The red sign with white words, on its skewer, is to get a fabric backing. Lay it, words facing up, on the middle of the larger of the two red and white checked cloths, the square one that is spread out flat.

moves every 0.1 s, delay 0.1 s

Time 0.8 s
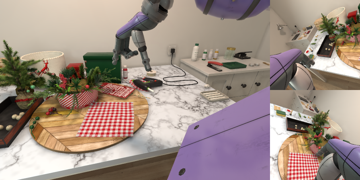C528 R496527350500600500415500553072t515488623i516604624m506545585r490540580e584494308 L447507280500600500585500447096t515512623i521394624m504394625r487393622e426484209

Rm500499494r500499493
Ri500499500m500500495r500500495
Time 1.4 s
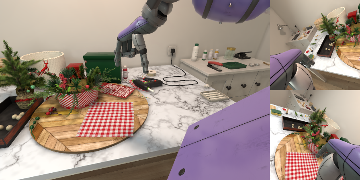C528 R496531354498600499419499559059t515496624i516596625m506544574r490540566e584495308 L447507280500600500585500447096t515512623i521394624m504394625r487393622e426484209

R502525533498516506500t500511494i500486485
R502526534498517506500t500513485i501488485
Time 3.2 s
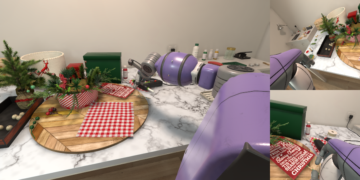C528 R500582421461591513522496598009t517530606i518564607m506544574r490540566e566537334 L447508280500600500585500447096t515512623i521394624m504394625r487393622e425484209

R499522528500515505500
R500520526500514504500
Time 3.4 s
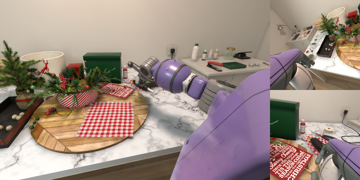C528 R500587427459590516532498595011t517529606i518566607m506544574r490540566e560549335 L447508280500600500585500447096t515512623i521394624m504394625r487393622e425484209

R500516521499511503500
R500509512500506502500
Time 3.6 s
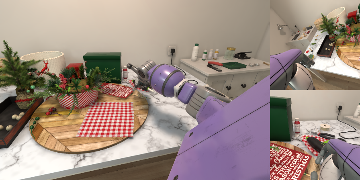C528 R501591432458589519541500591011t517528606i518566607m506544574r490540566e552554336 L447508280500600500585500447096t515512623i521394624m504394625r487393622e425484209

hold
hold
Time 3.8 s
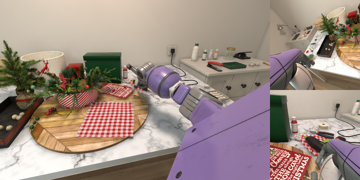C528 R501592434458588520544500590011t517528606i518566607m506544574r490540566e548556336 L447508280500600500585500447096t515512623i521394624m504394625r487393622e425484209

hold
hold
R496509499
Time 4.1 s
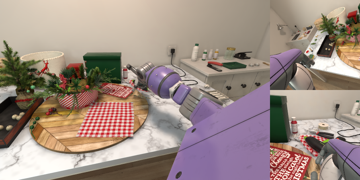C528 R500592434458588521544500590011t517528606i518566607m506544574r490540566e548556336 L447508280500600500585500447096t515512623i521394624m504394625r487393622e425484209

R494518499
R494522499
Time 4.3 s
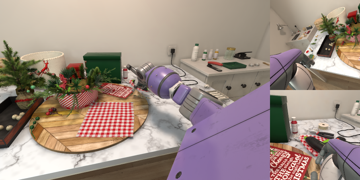C528 R499595434458588521544500590011t517528606i518566607m506544574r490540566e547558336 L447508280500600500585500447096t515512623i521394624m504394625r487393622e425484209

R496520499500501500500
R498517499
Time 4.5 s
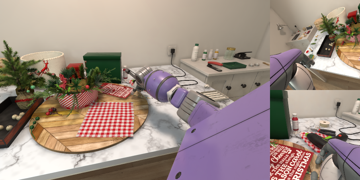C528 R499599434458588521544500590011t517528606i518566607m506544574r490540566e546559336 L447508280500600500585500447096t515512623i521394624m504394625r487393622e425484209

R500513500
R501507500
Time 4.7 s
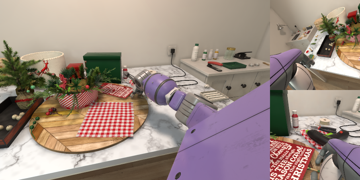C528 R498602434458588521545500589011t517528606i518566607m506544574r490540566e545561335 L447508280500600500585500447096t515512623i521394624m504394625r487393622e425484209

hold
hold
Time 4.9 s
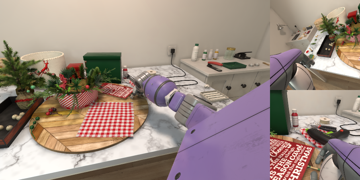C528 R498604434458588521545500589011t518528606i518566607m506544574r490540566e545561335 L447508280500600500585500447096t515512623i521394624m504394625r487393622e425484210

Rt499502500i500498500
Rt499505500i500496500
hold
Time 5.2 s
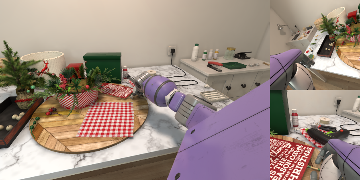C528 R498604434458588521545500589010t518529606i518565607m506544574r490540566e545561335 L447508280500600500585500447096t515512623i521394624m504394625r487393622e425484210

Ri500496500
Ri500496501
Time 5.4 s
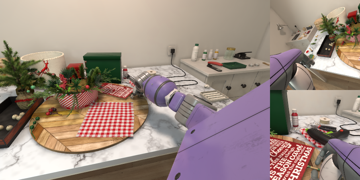C528 R498604434458588521545500589005t518533606i518562607m506544574r490540566e545561335 L447508280500600500585500447096t515512623i521394624m504394625r487393622e425484210

Ri500496501
Rt499502500i500495500
Rt500503500i501495500
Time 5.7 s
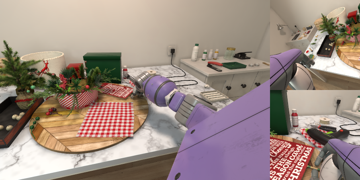C528 R498604434458588521545500589003t518534606i518560608m506544574r490540566e545561335 L447508280500600500585500447096t515512623i521394624m504394625r487393622e425484210

Ri501495500
R499502500t500503500i501495500
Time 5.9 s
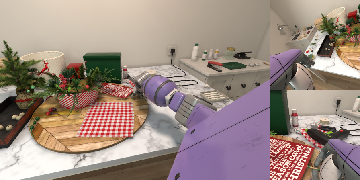C528 R498604434458588521545500589000t518535606i518557608m506544574r490540566e545561335 L447508280500600500585500447096t515512623i521394624m504394625r487393622e425484210

Ri500495500
Rt500502501
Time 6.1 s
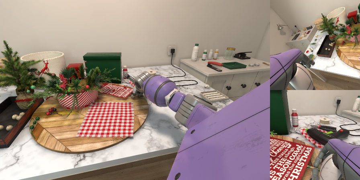C528 R498604434458588521545500589000t518536606i519554608m506544574r490540566e545561335 L447508280500600500585500447096t515512623i521394624m504394625r487393622e425484210

Rt500498500i499500500
Rt500502498i501497498m500500499r500500499
